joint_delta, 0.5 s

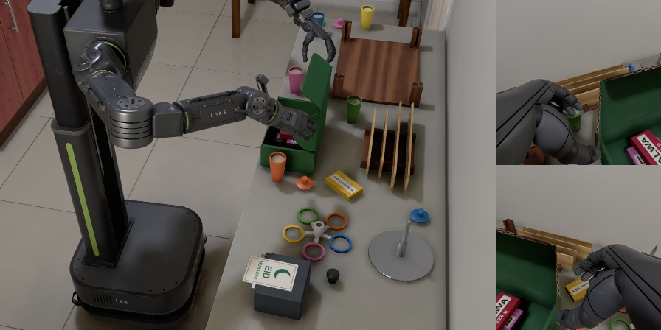R joints 116 58 -120 106 83 -32 72, 580 -182 204, 6 56 -83, 100 -9 0, 51, tips 13 8 105, 18 71 105, 3 71 105, -10 72 102, -23 73 92. L joints 81 50 -75 97 79 -50 56, 603 129 205, -2 -56 -83, -100 5 -1, 51, tips 12 -7 104, 18 -71 105, 4 -71 105, -10 -71 102, -23 -73 92. Torso joints 711. Base. Camera 664 -1465 1257, -12 72 -68, 99 16 0

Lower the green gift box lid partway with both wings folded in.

R395433598332781494077501t500500500i500500500m500500500r500500500 L495401523314668488178501t500500500i500501500m500500500r500500500 B500500500
